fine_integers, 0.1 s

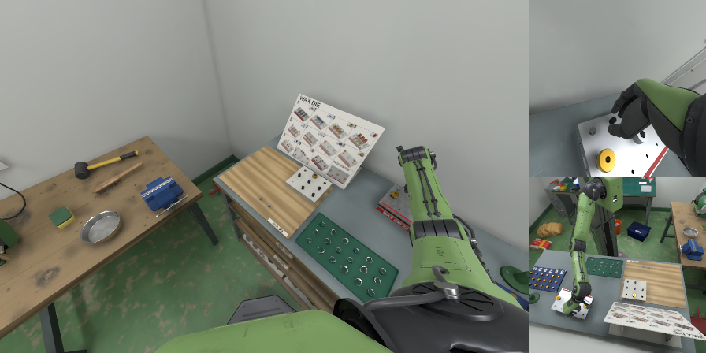R 443 -671 88, 0 -7 -100, -28 -96 6, 21, tips 16 28 125, 24 64 125, 6 64 125, -10 40 66. Base. Camera 126 -13 675, 63 -10 -77, -15 -99 0
44301,-67065,8750,30430,-4416,160,2105,1568,2774,12462,2377,6382,12534,644,6376,12510,-995,4030,6559,0,0,0

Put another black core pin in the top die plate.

45849,-63273,9824,30732,-2671,-454,1980,1554,2938,12471,2378,6375,12531,646,6368,12512,-997,4042,6532,-2,0,-2
